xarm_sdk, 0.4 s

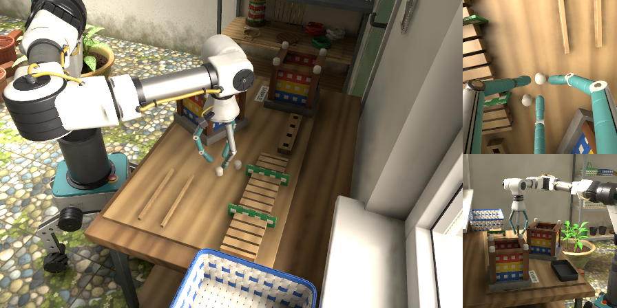R 462 -474 848, 0 0 -100, -31 95 0, 34, tips 0 -24 200, 20 11 200, -20 12 200. Base. Camera 330 -1150 1481, 17 73 -67, 98 -19 5
arm.set_servo_cartesian([461.6, -473.8, 847.6, -180.0, 0.1, -161.9])
arm.set_gripper_position(164)
arm.move_thumb(0.0, -23.5, 199.5)
arm.move_index(20.0, 11.3, 199.7)
arm.move_middle(-20.1, 11.8, 199.9)
base.move(0.0, 0.0, 0.0)

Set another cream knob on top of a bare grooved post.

arm.set_servo_cartesian([462.2, -473.7, 839.9, -179.8, 0.2, -162.1])
arm.set_gripper_position(166)
arm.move_thumb(0.0, -23.7, 199.7)
arm.move_index(20.3, 11.4, 199.8)
arm.move_middle(-20.4, 12.1, 199.9)
base.move(0.1, 0.0, 0.0)
